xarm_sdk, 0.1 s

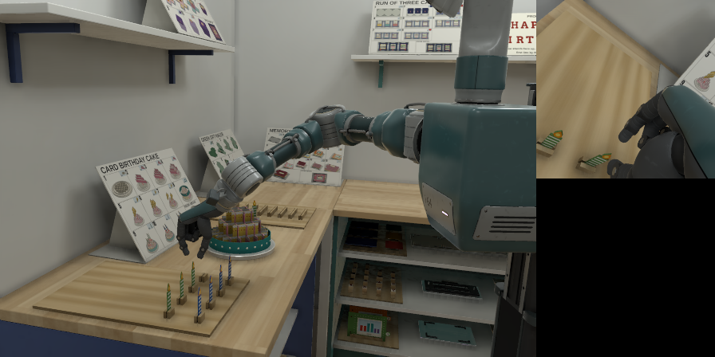R 556 -290 109, 6 -3 -100, 93 -36 7, 11, tips 15 28 124, 16 64 125, 6 44 74, -10 40 66, -22 39 59. Base. Camera 395 751 504, -1 -98 -20, -100 1 2
arm.set_servo_cartesian([555.8, -289.5, 108.9, 176.1, 0.3, 68.8])
arm.set_gripper_position(96)
arm.move_thumb(14.7, 28.3, 124.4)
arm.move_index(15.6, 64.4, 125.4)
arm.move_middle(5.9, 43.8, 74.3)
arm.move_ring(-10.0, 40.0, 66.1)
arm.move_little(-21.7, 39.5, 59.4)
base.move(0.0, 0.0, 0.0)

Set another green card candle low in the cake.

arm.set_servo_cartesian([555.2, -288.6, 96.2, 176.1, -0.4, 69.3])
arm.set_gripper_position(21)
arm.move_thumb(14.7, 34.3, 124.4)
arm.move_index(15.6, 59.4, 125.4)
arm.move_middle(5.8, 43.7, 74.3)
arm.move_ring(-10.0, 40.0, 66.2)
arm.move_little(-21.3, 39.6, 58.9)
base.move(-0.1, -0.2, 0.0)
